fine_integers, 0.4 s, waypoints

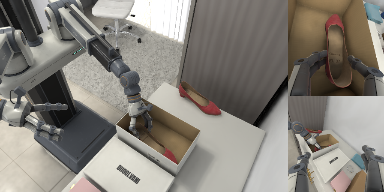R 575 -288 357, 70 59 -40, 71 -62 33, 126, tips 0 -75 146, 12 74 147, -12 74 147. L 694 -32 63, 53 -33 -78, -9 -94 34, 50, tips 0 38 145, 12 -28 146, -12 -30 146. Camera 1001 -446 891, -39 54 -75, 81 59 0
57470,-28848,35716,-21324,-12716,-16108,12610,0,-7487,14559,1152,7361,14675,-1152,7361,14675,69425,-3192,6327,26702,175,7855,4959,0,3795,14510,1151,-2764,14601,-1151,-2985,14642

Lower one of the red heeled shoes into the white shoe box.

57435,-28772,35775,-21322,-12724,-16116,12610,0,-7487,14560,1152,7360,14675,-1152,7360,14675,69435,-3163,6301,26752,282,7846,5820,0,4312,14532,1151,-3254,14623,-1151,-3489,14665
